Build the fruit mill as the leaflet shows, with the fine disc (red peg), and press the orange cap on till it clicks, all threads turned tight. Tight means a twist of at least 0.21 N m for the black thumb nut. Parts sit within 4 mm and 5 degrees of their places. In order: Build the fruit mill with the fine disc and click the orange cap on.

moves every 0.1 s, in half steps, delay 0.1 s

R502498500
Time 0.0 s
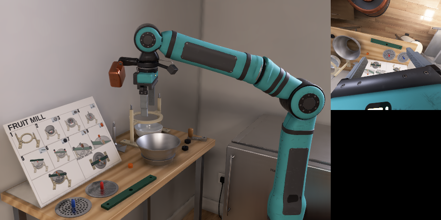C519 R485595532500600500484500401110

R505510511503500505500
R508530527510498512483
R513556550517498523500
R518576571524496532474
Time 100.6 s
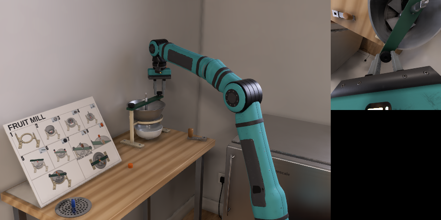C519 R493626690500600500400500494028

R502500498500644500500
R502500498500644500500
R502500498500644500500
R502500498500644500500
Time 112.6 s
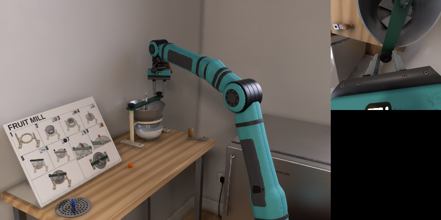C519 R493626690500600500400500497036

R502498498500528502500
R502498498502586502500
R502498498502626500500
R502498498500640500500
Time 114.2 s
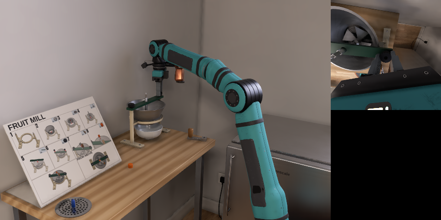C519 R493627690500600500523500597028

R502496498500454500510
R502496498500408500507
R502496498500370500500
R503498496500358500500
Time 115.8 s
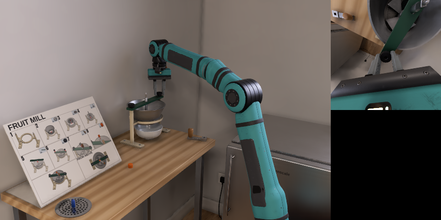C519 R493626690500600500400500494028

R502498498500642500490
R502496498500642500500
R502496498500644500500
R502496498500644500500
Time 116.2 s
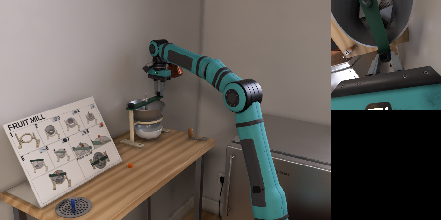C519 R493626690500600500426500568028

R502496498500642500500
R502496498500634500500
R502496498500596500500
R502496498500546500510
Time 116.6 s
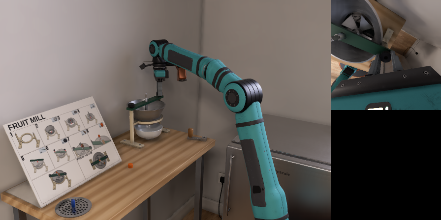C519 R493627690500600500499500600028

R502496498500474500507
R502496498500414500500
R503498496502376500500
R503498496502360500500
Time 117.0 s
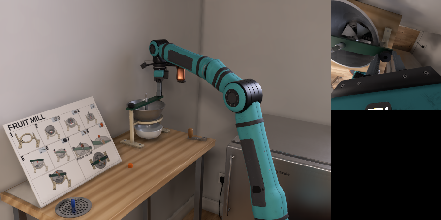C519 R494626690500600500503500600035

R503496496502358500500
R503496496500356500500
R500496498500358500500
R500498498500358500500
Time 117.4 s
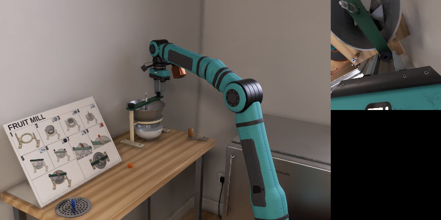C519 R494626690500600500430500571035

R502496498502358500500
R503496496502364500500
R503496496502402500500
R503496496500454500487
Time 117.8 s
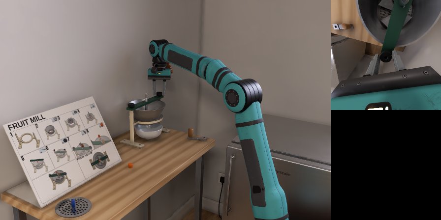C519 R494626690500600500400500498035

R502498498500528500500
R502498498500586502500
R502498498500626502500
R502498498500640500500
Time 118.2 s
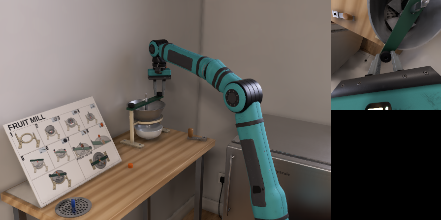C519 R493626690500600500400500494028

R502496498500644500500
R502496498500644500490
R502496498500644500500
R502496498500644500500
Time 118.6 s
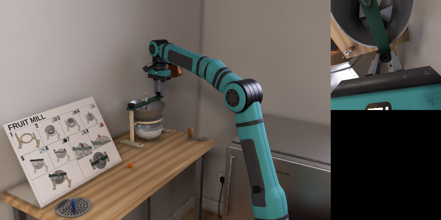C519 R493627690500600500426500568028

R504496499500644500500
R504496499500636500500
R504496499500598500500
R504496499500546500510
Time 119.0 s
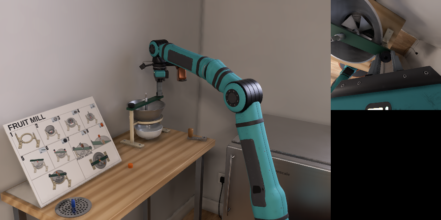C519 R493627690500600500499500600028

R505496497500472500507
R503496496500414500500
R501498496500376500500
R500498498500362500500
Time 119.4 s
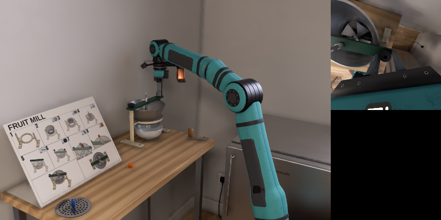C519 R494626690500600500502500600035

R502498498500358500500
R502496498500356500500
R503496496502356500500
R501496496502356500500
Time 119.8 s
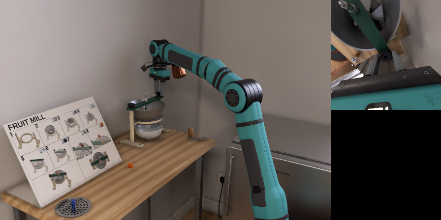C519 R494627690500600500430500571035

R501496496502358500500
R502496498500366500500
R502498498500404500500
R502498498500454500487
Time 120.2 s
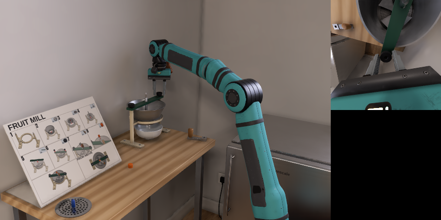C519 R494626690500600500400500498035

R503496496500528500500
R503496496500586500500
R503496496500626500500
R503496496500640500500
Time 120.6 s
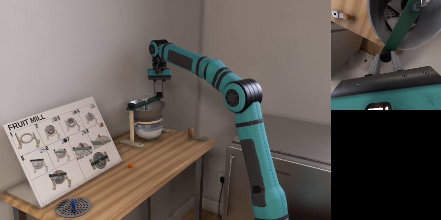C519 R493627690500600500400500494029

R502496498500644500500
R502496498500644500490
R502496498502642500500
R502496498502642500500
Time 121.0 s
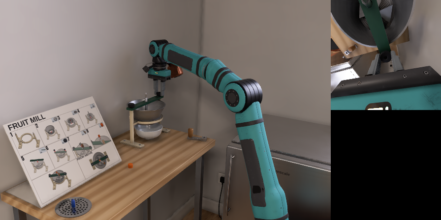C519 R493627690500600500427500568029

R502496498500642500500
R502496498500636500500
R502496498500598500500
hold
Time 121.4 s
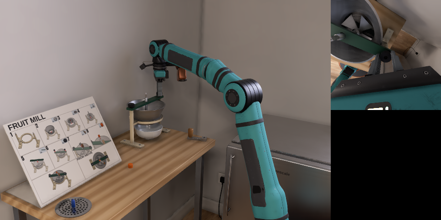C519 R493627690500600500499500600029

R502496498500518500500
hold
hold
hold
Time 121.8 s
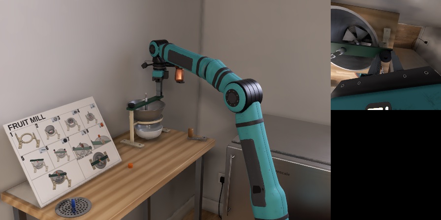C519 R493627690500600500522500597029

R502494498500454500510
R502494498502408500507
R502496498502370500500
R503498496502360500500
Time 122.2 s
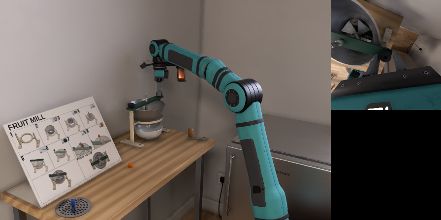C519 R494626690500600500493500600036

R503498496500358500500
R503496496500358500500
R500496498500358500500
R500496498502358500500
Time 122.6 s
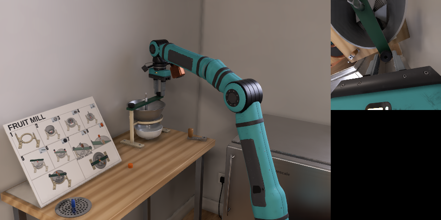C519 R494626690500600500423500564036

R501498496502356500500
R503498496502364500500
R503496496500402500500
R502496498500454500486
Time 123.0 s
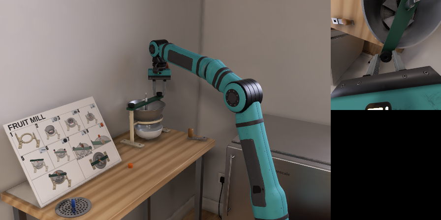C519 R494627690500600500401500489036

R502496498500528500500
R502498498500586500500
R502498498500626500500
R502498498500640500500
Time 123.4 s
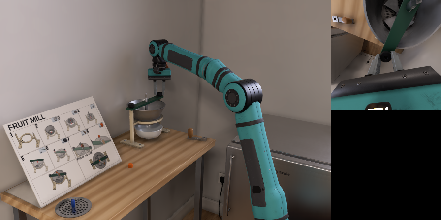C519 R493626690500600500400500503029

R502496498500644500490
R502496498500642500500
R502496498500642500500
R502496498500642500500
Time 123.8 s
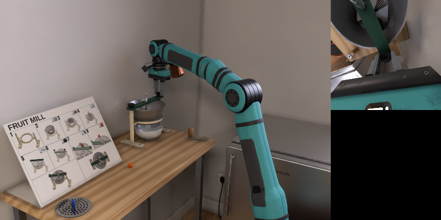C519 R493627690500600500434500575029

R502496498500644500500
R502496498500636500500
R504496499500598500500
R504496499500546500510
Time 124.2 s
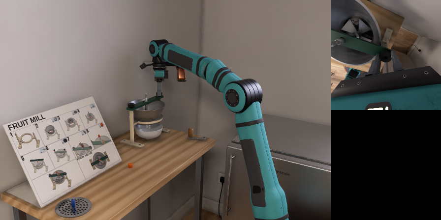C519 R493627690500600500508500600029

R504496499500472500507
R503496496500414500500
R501498496500374500500
R501498496502360500500
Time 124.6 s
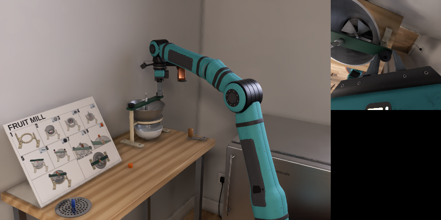C519 R494626690500600500493500600036

R500498498502358500500
R502496498502358500500
R503496496500358500500
R503496496500356500500
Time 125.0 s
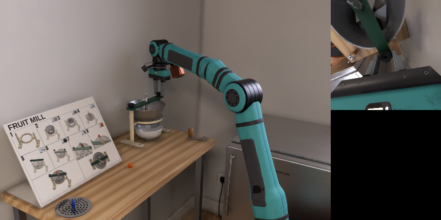C519 R494627690500600500423500564036

R503496496500356500500
R502496498502364500500
R502496498502404500500
R502498498500456502486
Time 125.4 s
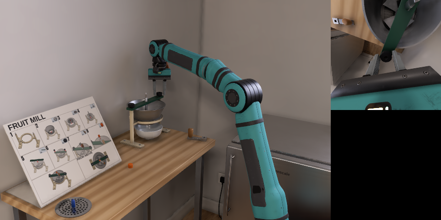C519 R494626690500600500401500488036

R502498498500528502500
R502498498500586500500
R502498498500626500500
R502498498500640500500
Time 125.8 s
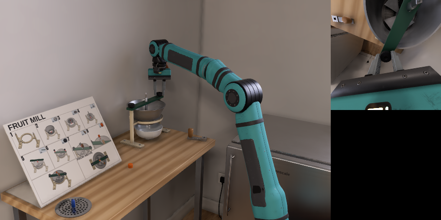C519 R493626690500600500400500503029

R502498498500644500500
R502498498500644500490
R502496498500644500500
R502496498500644500500
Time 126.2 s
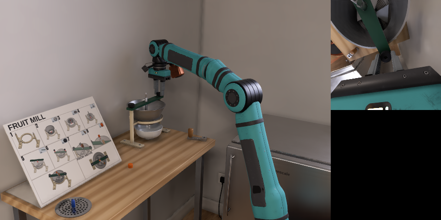C519 R493626690500600500433500575029

R502496498500644500500
R502496498500638500500
R502496498500600500500
R504496499500548500510
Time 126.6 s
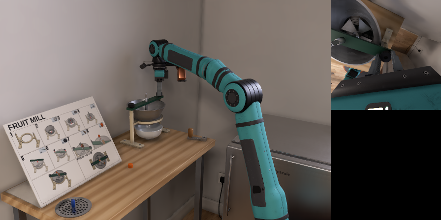C519 R493627690500600500507500600029

R504496499500474500507
R503496496500414500500
R501498496500376500500
R501498496500360500500
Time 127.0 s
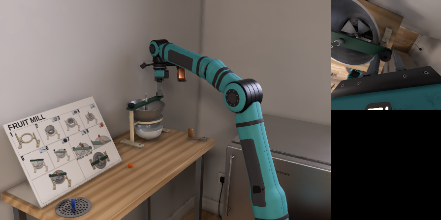C519 R494626690500600500493500600036

R502498498502358500500
R502496498502356500500
R502496498502358500500
R503496496500358500500
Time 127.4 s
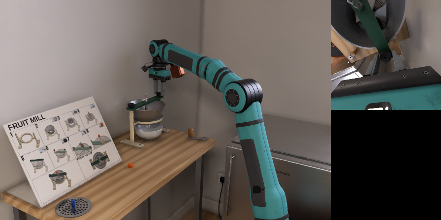C519 R494626690500600500423500563036

R501498496500358500500
R503498496500364500500
R502496498500402500500
R502496498500454500486
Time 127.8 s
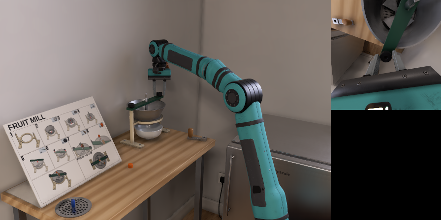C519 R494627690500600500401500489036

R502496498500528502500
R500498498502586502500
R502498498502626500500
R502498498500640500500
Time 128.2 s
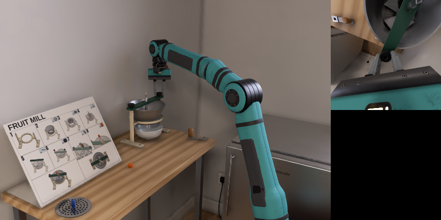C519 R493626690500600500400500503028

R502496498500644500500
R502496498500644500490
R502496498500642500500
R502496498500642500500
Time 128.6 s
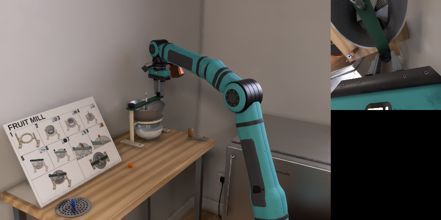C519 R493627690500600500434500575028

R502496498500642500500
R502496498500636500500
R502496498500598500500
hold
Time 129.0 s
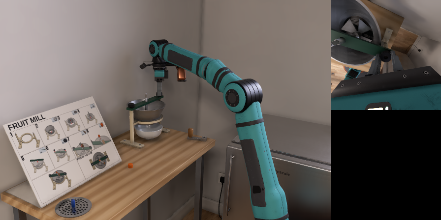C519 R493627690500600500508500600028

R502496498500518500500
hold
hold
hold
R502496498500454500510
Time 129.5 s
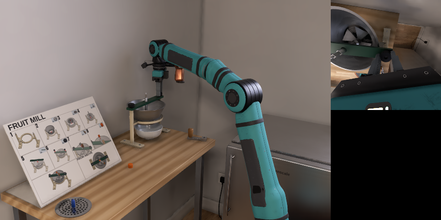C519 R493627690500600500522500597028

R502496498500408500507
R503496496500370500500
R503498496500360500500
R503498496500358500500
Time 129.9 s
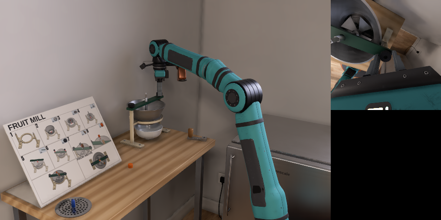C519 R494626690500600500483500599035

R502498498500358500500
R502496498502358500500
R502496498502356500500
R503496496502356500500
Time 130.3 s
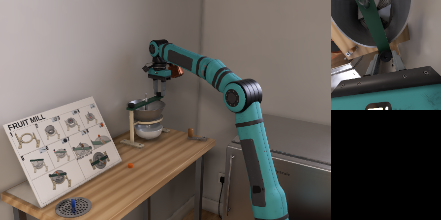C519 R494627690500600500417501555035

R501496496500364500500
R501496496500404500500
R502496498500456502487
R502498498500528502500
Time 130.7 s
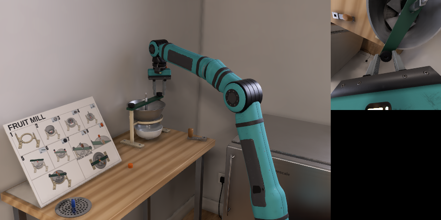C519 R494626690501600500402501482035

R502498498500586502500
R502498498500624500500
R502498498500640500500
R502496498500644500500
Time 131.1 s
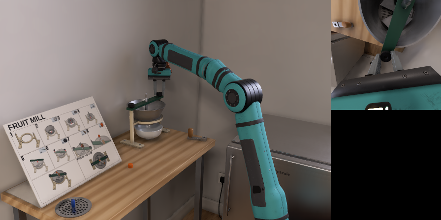C519 R493626690500600500401500513028

R502496498500644500490
R502496498500642500500
R502496498500642500500
R502496498500644500500
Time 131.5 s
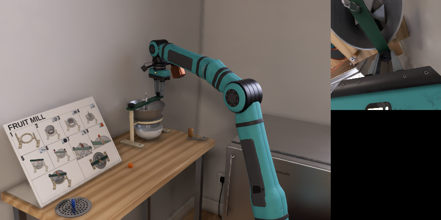C519 R493627690500600500442500581028

R502496498500478500500
hold
hold
hold
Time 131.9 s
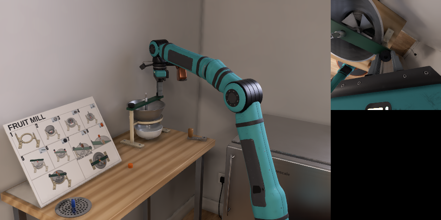C519 R494626690500600500476500597029

hold
R503496496502508500500
R503496496502522500500
R503496494502536500500
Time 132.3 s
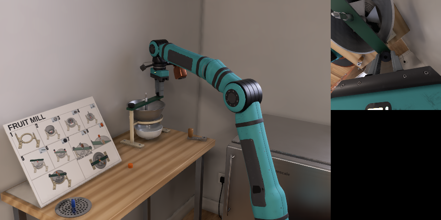C519 R494626690500600499451501587028

R503496494500542500500
R503496496500544500500
R503496496500542500500
R503496496500532500500
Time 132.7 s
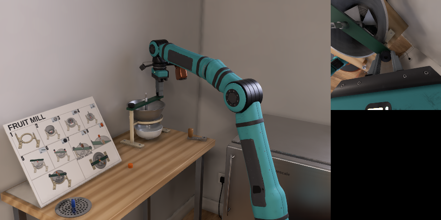C519 R493626690500600500469500595028

hold
hold
hold
hold
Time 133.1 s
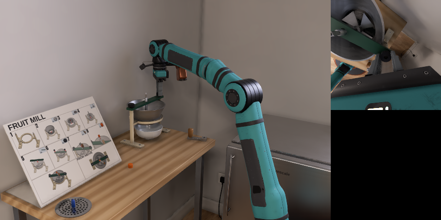C519 R493626690500600500481500598028

R503496496500504500517
hold
hold
hold
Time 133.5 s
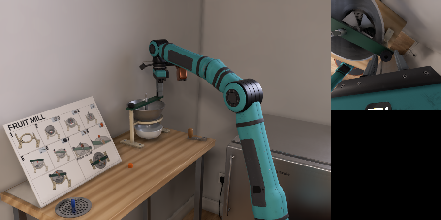C519 R494626690500600500482500598045

R503496496500480500500
R503496496500442500500
R503496496500404500500
R500498498500384500500
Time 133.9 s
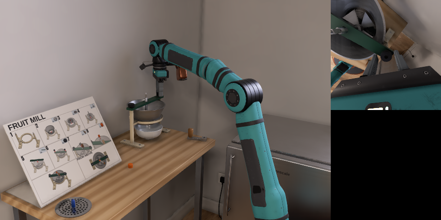C519 R494626689500600500472500596045

R500498498500376500500
R502498498500376500500
R502496498500374500500
R502496498500374502500
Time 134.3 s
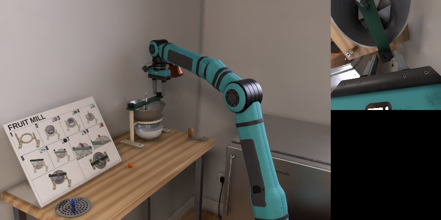C519 R493626690500600500418500557045

R503488496500396502500
R503472496500432502500
R505462495502464500500
R509462493502474500500
